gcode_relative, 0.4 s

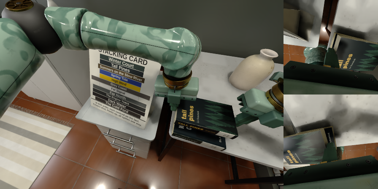R 425 -256 850, 3 17 -99, -14 -98 -17, 0. L 455 -67 847, -2 -16 -99, -14 -98 17, 0. Base. Head 9 52. Camera 226 11 1186, 61 9 -78, 15 -99 0

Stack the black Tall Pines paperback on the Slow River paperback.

T1 G91 G1 X28.4 Y25.0 Z83.3 A-0.1 B0.2 C1.3 S0.0
T2 G91 G1 X22.3 Y25.6 Z84.3 A-0.1 B-0.1 C1.6 S0.0
